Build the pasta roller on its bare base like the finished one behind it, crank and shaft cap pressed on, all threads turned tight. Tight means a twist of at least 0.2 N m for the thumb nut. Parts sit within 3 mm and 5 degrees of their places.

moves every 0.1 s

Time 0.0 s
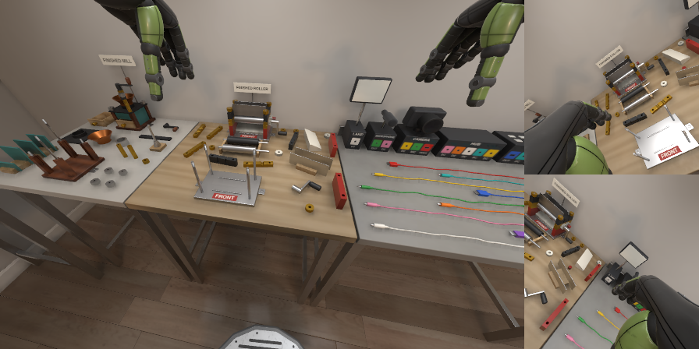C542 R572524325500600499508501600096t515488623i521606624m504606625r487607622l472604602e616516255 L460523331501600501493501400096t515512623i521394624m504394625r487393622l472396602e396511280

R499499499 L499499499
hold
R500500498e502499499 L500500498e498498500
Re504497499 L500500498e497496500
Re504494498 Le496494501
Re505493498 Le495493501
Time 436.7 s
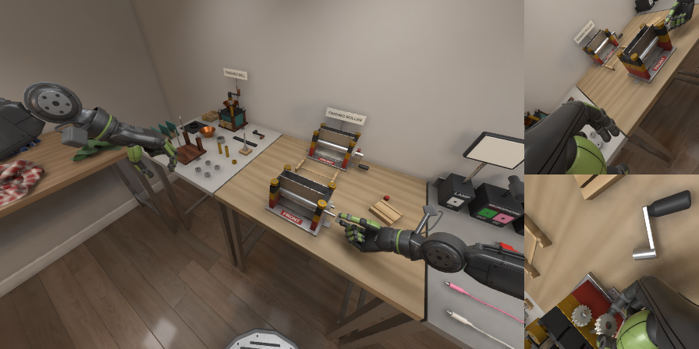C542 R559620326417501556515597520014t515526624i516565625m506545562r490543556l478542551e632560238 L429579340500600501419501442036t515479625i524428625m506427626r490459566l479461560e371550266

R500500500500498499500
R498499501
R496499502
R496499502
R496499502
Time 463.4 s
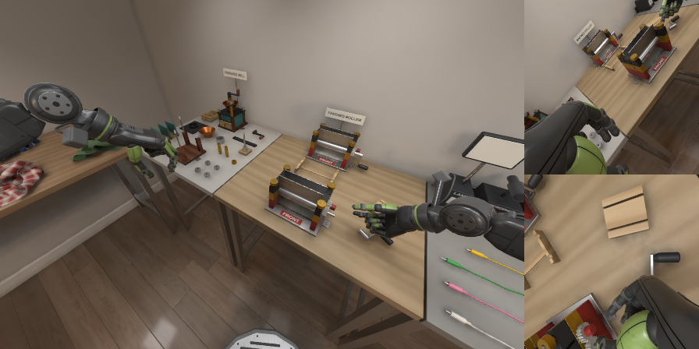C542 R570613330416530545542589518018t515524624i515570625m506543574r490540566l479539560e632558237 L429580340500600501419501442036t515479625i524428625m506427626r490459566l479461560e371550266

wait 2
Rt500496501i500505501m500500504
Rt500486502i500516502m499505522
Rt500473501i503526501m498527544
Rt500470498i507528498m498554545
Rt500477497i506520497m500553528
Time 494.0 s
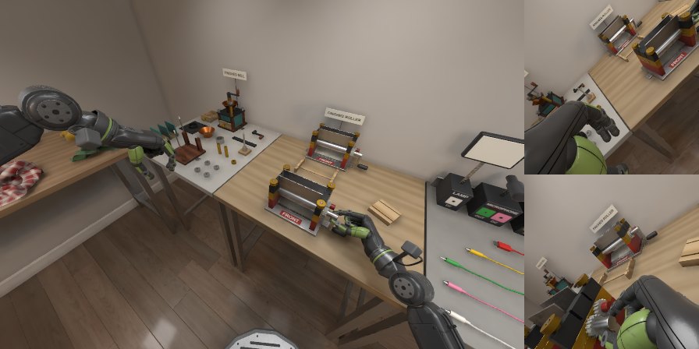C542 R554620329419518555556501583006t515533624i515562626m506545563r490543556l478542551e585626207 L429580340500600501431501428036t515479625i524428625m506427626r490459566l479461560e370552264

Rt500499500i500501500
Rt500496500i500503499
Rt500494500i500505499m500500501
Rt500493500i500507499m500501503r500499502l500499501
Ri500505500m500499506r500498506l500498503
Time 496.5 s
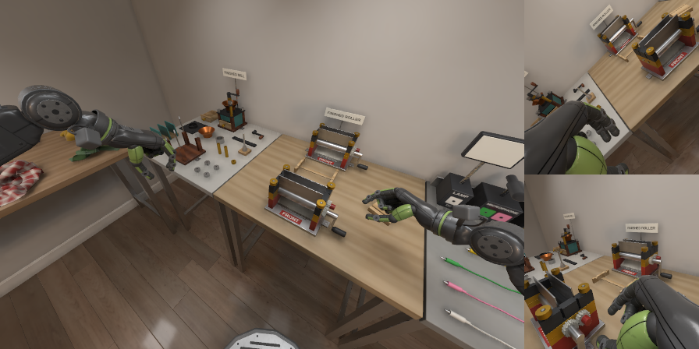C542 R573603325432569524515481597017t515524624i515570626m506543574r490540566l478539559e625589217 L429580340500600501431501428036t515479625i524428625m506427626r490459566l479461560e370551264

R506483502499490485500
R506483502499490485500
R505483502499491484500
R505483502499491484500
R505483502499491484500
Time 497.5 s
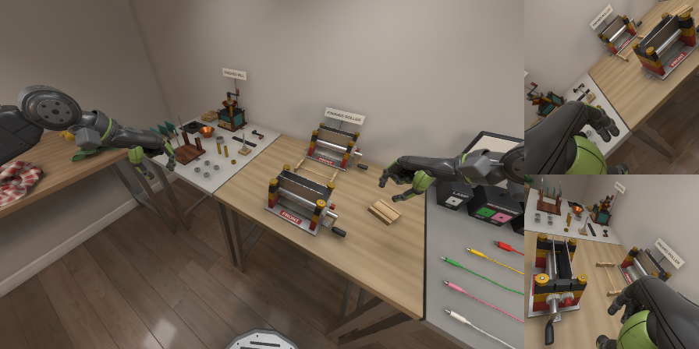C542 R581587327479598502469491595017t515524624i515570626m506543574r490540566l478539559e629573240 L429580340500600501431501428036t515479625i524428625m506427626r490459566l479461560e370551264

R505484501499491484500
R504486501499492486500
R503489500499494489500
R502492500500496493500
R501495500500498497500
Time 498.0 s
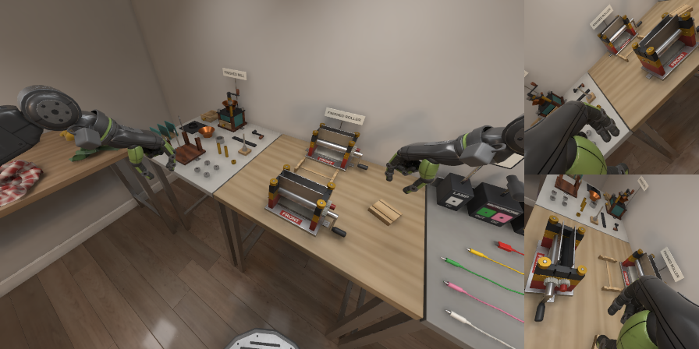C542 R583581328500600500457500590017t515524624i515570626m506543574r490540566l478539559e627573251 L429580340500600501431501428036t515479625i524428625m506427626r490459566l479461560e370551264

hold
hold
R499504497500503502500t500496500i500503499
R497509496501507503500
R495514496501511505500
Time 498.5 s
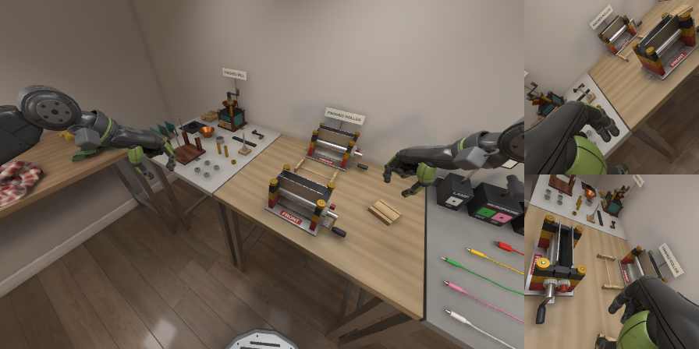C542 R582584327497600500464499593022t515521624i515573625m506543574r490540566l478539559e627573249 L429580340500600501431501428036t515479625i524428625m506427626r490459566l479461560e370551264

R493517495501514506500i500501500
R493519494501516507500
R492520494500516507500
R492520495500516507500
R492520495501516507500
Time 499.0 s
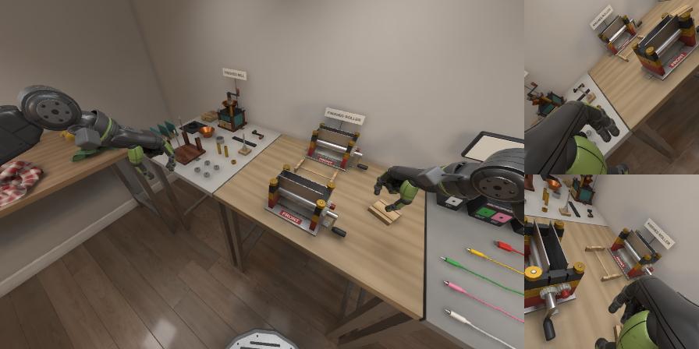C542 R578596325484599503494496600023t515521624i515573625m506543574r490540566l478539559e629574241 L429580340500600501431501428036t515479625i524428625m506427626r490459566l479461560e370551264

R492520494501516507500
R493520494501516507500
R493520494501516508500
R492520494501516508500
R492520494500516507500
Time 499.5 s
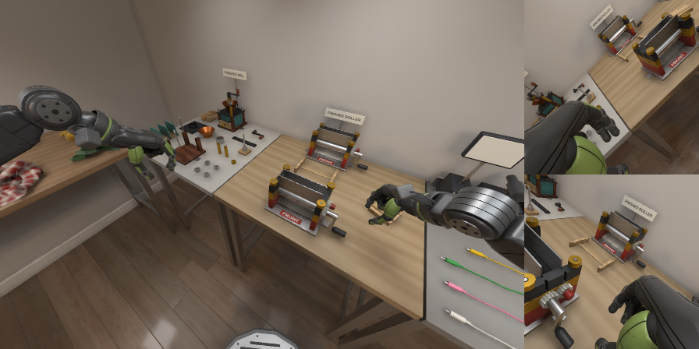C542 R573607322473596512525495597023t515521624i515573625m506543574r490540566l478539559e630576235 L429580340500600501431501428036t515479625i524428625m506427626r490459566l479461560e370551264

R492520494500516507500
R492520494501516507500
R492521494501516507500
R491522494500515507500
R491523496500513506500
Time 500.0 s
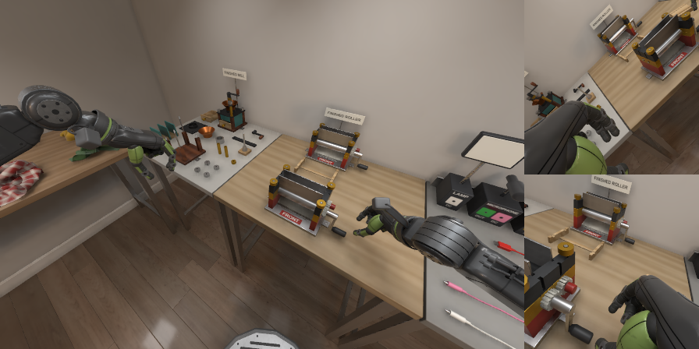C542 R568619320466591521552500585023t515521624i515573625m506543574r490540566l478539559e626587234 L429580340500600501431501428036t515479625i524428625m506427626r490459566l479461560e370551264

R492521500500507503500
R493518502500503501500
R496510501
hold
hold
hold
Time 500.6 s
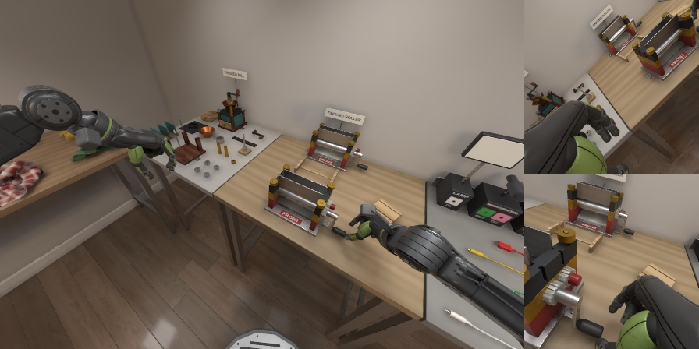C542 R566626321465591523556501583023t515521624i515573625m506543574r490540566l478539559e622595235 L429580340500600501431501428036t515479625i524428625m506427626r490459566l479461560e370551264

R499504501
R497509502
R496511502
R496510502
R497508502
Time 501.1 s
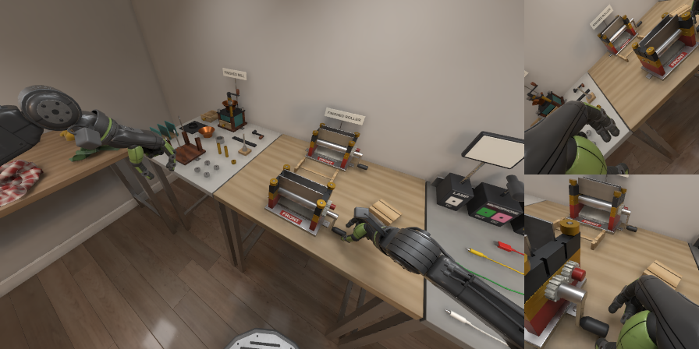C542 R564630322465591523556501583023t515521624i515573625m506543574r490540566l478539559e620598235 L429580340500600501431501428036t515479625i524428625m506427626r490459566l479461560e370551264

R497506501
hold
hold
hold
Rt500504500i500496500
R500500499
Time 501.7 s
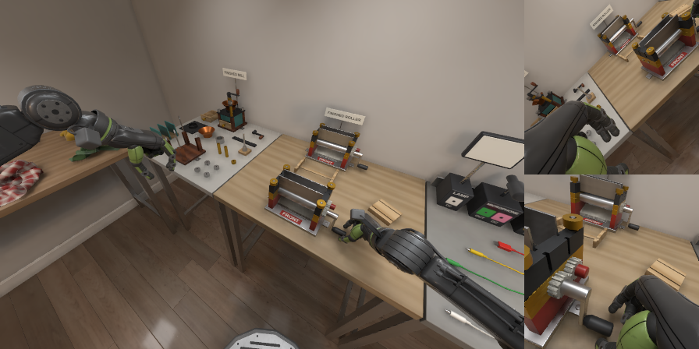C542 R563632323465591523556501583022t515521624i515573625m506543574r490540566l478539559e619600235 L429580340500600501431501428036t515479625i524428625m506427626r490459566l479461560e370551264

Rt500504500i500496500
Rt500503500i500496500
Rt500503500i500496500
Rt500503500i500496500
Rt500503500i500496500
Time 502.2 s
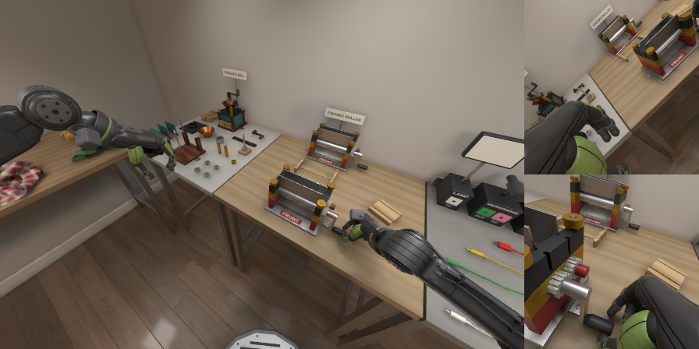C542 R563632323465591523556501583013t515526624i515566625m506543574r490540566l478539559e619600235 L429580340500600501431501428036t515479625i524428625m506427626r490459566l479461560e370551264

Rt500503500i500496500
Rt500503500i500496500
Rt500498500i500496500
Ri500496500
Ri500495500
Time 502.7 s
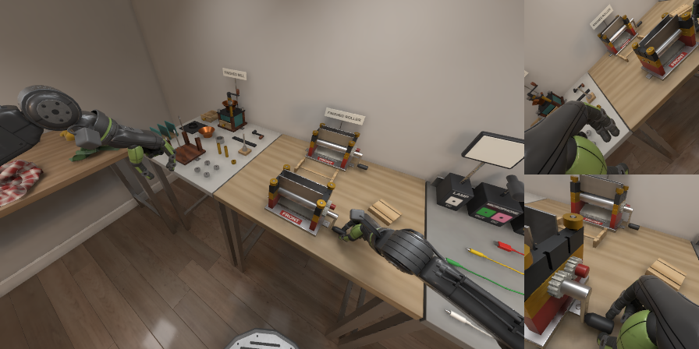C542 R563632323465591523556501583010t515527624i515561625m506543574r490540566l478539559e619600235 L429580340500600501431501428036t515479625i524428625m506427626r490459566l479461560e370551264

Ri500495500
Ri500495500
hold
Rt501505499i501496498m500500499r500500499
Rt501509498i501494497m500500497r500500497l501500498
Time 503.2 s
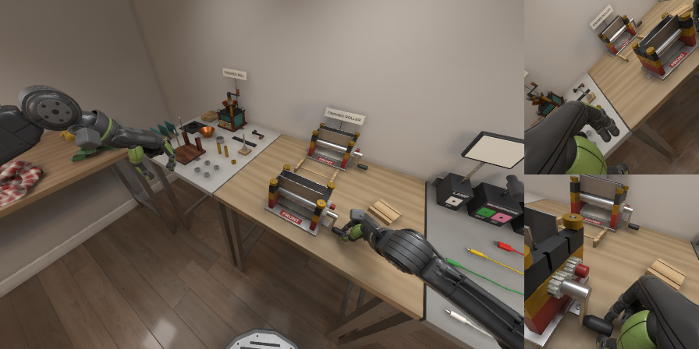C542 R563632323465591523556501583009t515525624i516556626m506543574r490540566l478539559e619600235 L429580340500600501431501428036t515479625i524428625m506427626r490459566l479461560e370551264

hold
Ri501494498m500500497r500500497l501501497
Ri501493498m500500497r500500497
Rm500500497r500500497l500500498
Rm500500497r500500497l500500498
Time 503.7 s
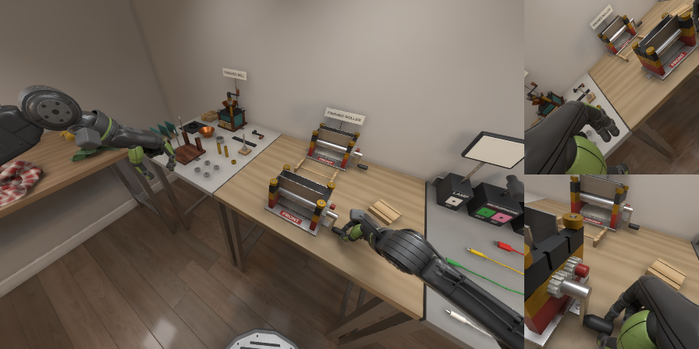C542 R563632323465591523556501583008t515527624i516556625m506544568r490540561l479540555e619600235 L429580340500600501431501428036t515479625i524428625m506427626r490459566l479461560e370551264

hold
Rm500500497r500501498l500501498
hold
hold
Rm500501498r500501499l500501499
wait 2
R501499500r499501499
R502499501
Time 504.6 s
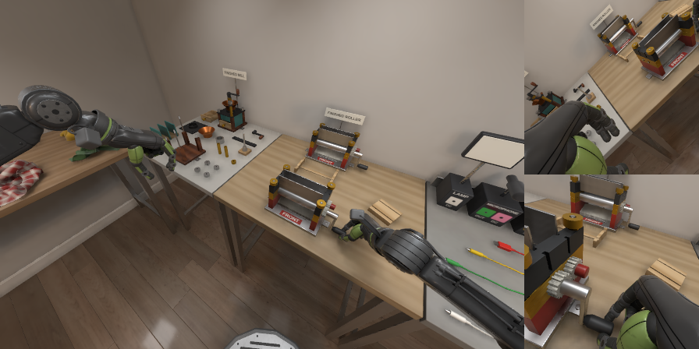C542 R563632323465591523556501583009t515527624i516556625m507545564r490542558l478542552e619600235 L429580340500600501431501428036t515479625i524428625m506427626r490459566l479461560e370551264

R503499502
R502499502
R501499501
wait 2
Rt501506499i501496499
Rt500502500i500499500
Rt500499500i500501500
Rt500497500i499503500
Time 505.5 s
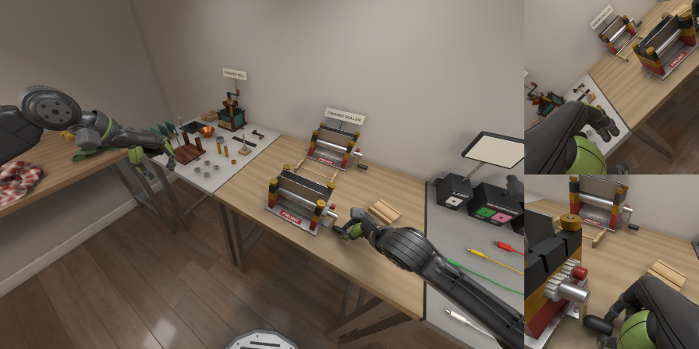C542 R564632324465591523556501583010t515526624i516557626m507545564r490542557l478542552e619600236 L429580340500600501431501428036t515479625i524428625m506427626r490459566l479461560e370551264

Rt500495500i499505500
Rt500486500i499520500m500500502r500498503l500499502
Rt500488500i499518500m500497505r501497504l500498505
Rt501495500i500513500m500499504r500499506l500499504
Rt501503500m500500506l500500503
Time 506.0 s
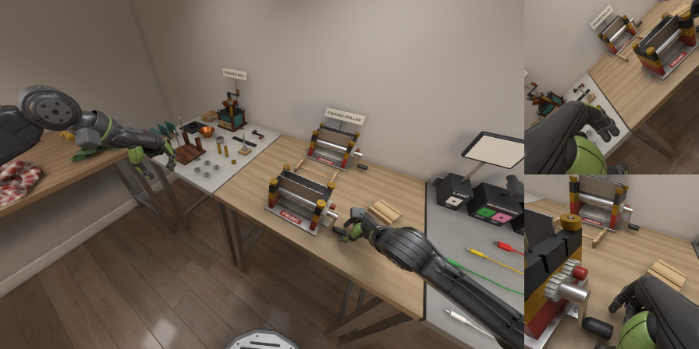C542 R564632324465591523556501583031t515513624i515575625m507543568r490540562l478540556e619600236 L429580340500600501431501428036t515479625i524428625m506427626r490459566l479461560e370551264

Rm500501506r500501503
Rr500500502l500500502
Rt500501500r500500502
hold
Rl501499501
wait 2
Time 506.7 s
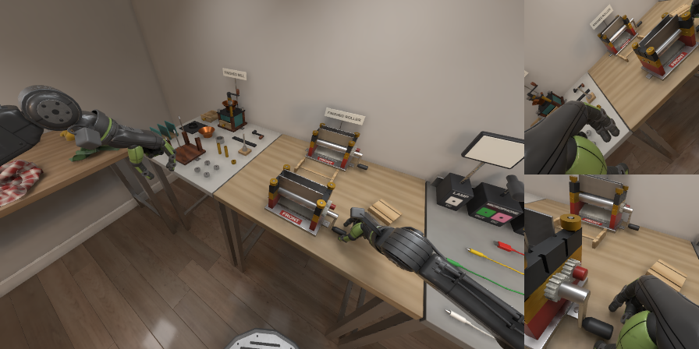C542 R564632324465591523556501583028t515517624i515576626m507544574r490540566l478539559e619600236 L429580340500600501431501428036t515479625i524428625m506427626r490459566l479461560e370551264

R501497498
R505488496
R509478494500499499500
R512467495499496497500
R514460497498493495500
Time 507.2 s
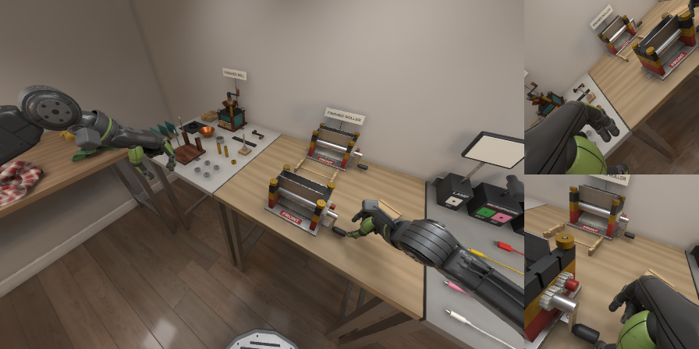C542 R568621322467592521553500585028t515517624i515576626m507544574r490540566l479539559e623594236 L429580340500600501431501428036t515479625i524428625m506427626r490459566l479461560e370551264

R515459501497490492500
R514460504497487490500
R514460506496486489500
R514460507496487488500
R513461506496486489500
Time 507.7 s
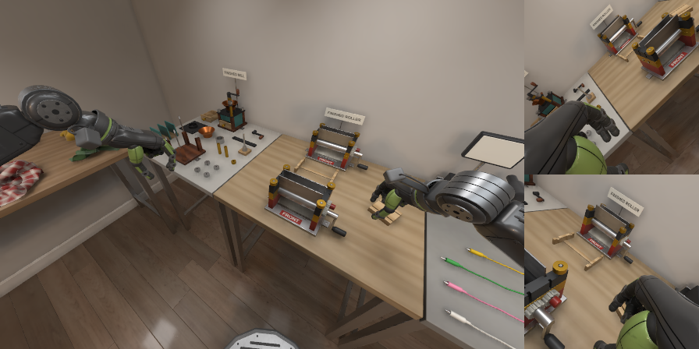C542 R576600325483598508531498595028t515517624i515576626m507544574r490540566l479539559e627581244 L429580340500600501431501428036t515479625i524428625m506427626r490459566l479461560e370551264

R513461505496486489500
R513463505497487489500
R511466505497488490500
R509473504497490492500
R506481502498494495500
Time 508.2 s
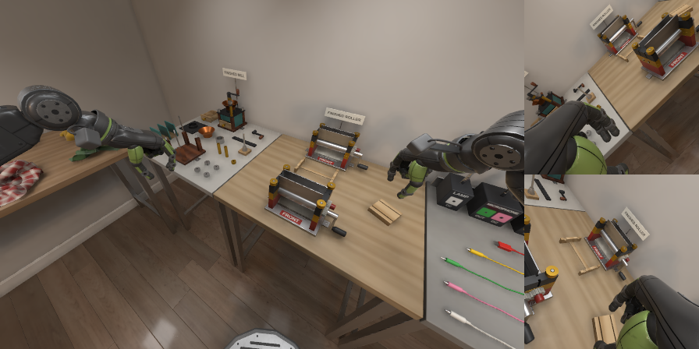C542 R583583328499600499508501600028t515517624i515576626m507544574r490540566l479539559e625575255 L429580340500600501431501428036t515479625i524428625m506427626r490459566l479461560e370551264

R503491500500497498500
R501497499
hold
R500499499500500500500
hold
hold
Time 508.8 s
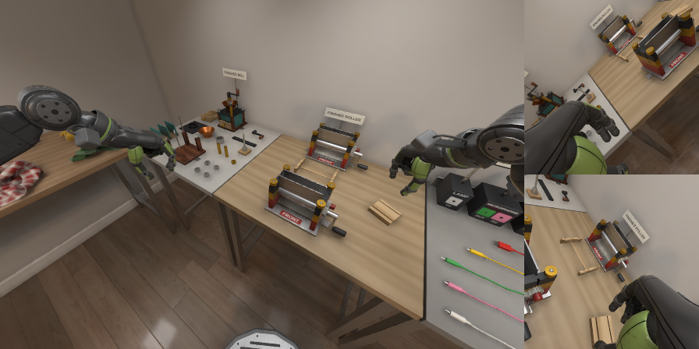C542 R583581328500600499507501600028t515517624i515576626m507544574r490540566l479539559e625574256 L429580340500600501431501428036t515479625i524428625m506427626r490459566l479461560e370551264

hold
hold
hold
hold
hold
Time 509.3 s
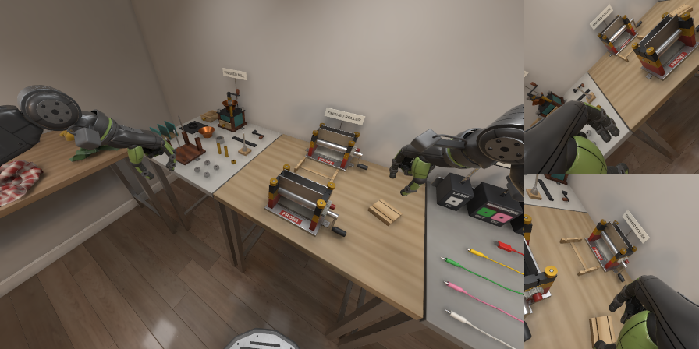C542 R583581328500600500507500600028t515517624i515576626m507544574r490540566l479539559e625574256 L429580340500600501431501428036t515479625i524428625m506427626r490459566l479461560e370551264

hold
hold
hold
hold
hold
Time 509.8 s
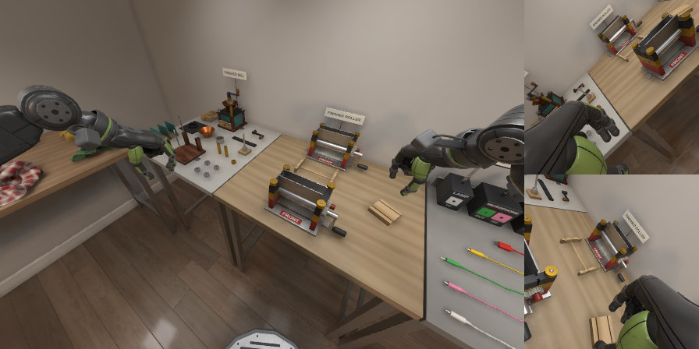C542 R583581328500600500507500600028t515517624i515576626m507544574r490540566l479539559e625574256 L429580340500600501431501428036t515479625i524428625m506427626r490459566l479461560e370551264

done
